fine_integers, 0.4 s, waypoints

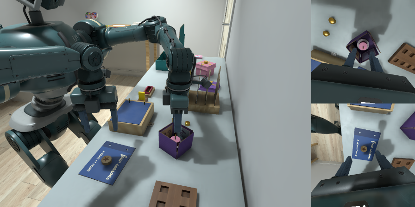R 358 -123 128, 1 1 -100, 86 51 1, 70. L 537 21 100, 0 0 -100, 44 -90 0, 38. Base. Camera 706 -451 470, -39 77 -51, 89 45 -2
35818,-12259,12772,15606,27248,147,7009,53738,2107,9977,-30593,-7090,30,3839,0,0,0

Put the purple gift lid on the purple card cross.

35815,-12266,12765,15607,27246,147,7009,53725,3549,14972,-30685,-6601,41,3340,-2,-2,1
